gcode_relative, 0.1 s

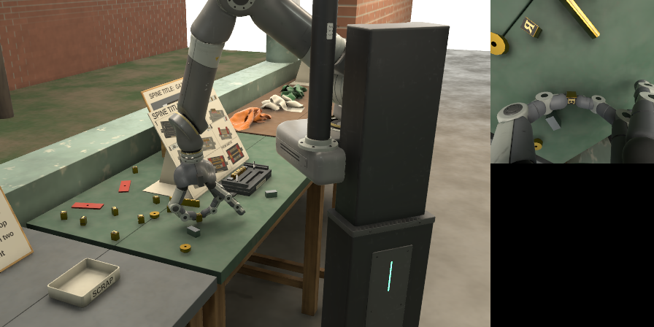R 221 370 819, 1 -7 -100, 4 -100 7, 12, tips 0 -20 157, 30 114 166, 0 15 159, -30 114 165. Base. Camera -1040 677 1462, 88 -31 -35, -33 -94 0

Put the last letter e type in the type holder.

G91 G1 X1.3 Y-0.5 Z14.8 A0.0 B0.0 C0.0 S0.0
M100 (index) 0.0 -2.6 1.8
M100 (ring) 0.0 -1.9 1.4
